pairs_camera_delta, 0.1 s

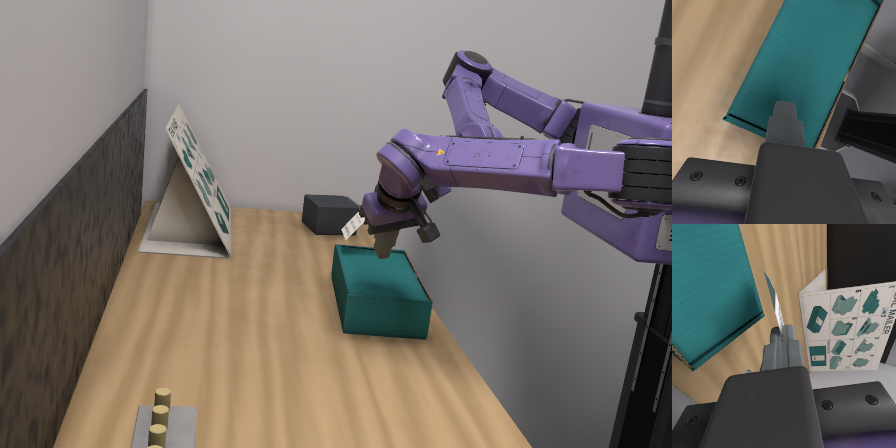R 95 -49 1503, -85 49 19, -52 -80 -28, 0. L 79 41 1304, -14 66 74, 93 -17 33, 0. Base. Camera 507, 11 -96 -25

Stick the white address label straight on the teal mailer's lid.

R: position x=+7 y=+29 z=-78 rotation rx=-0.4 ry=+1.4 rz=+0.5 grip=-1 | L: position x=+0 y=+0 z=+0 | base forward=+0 left=+0 turn_left=+0.0
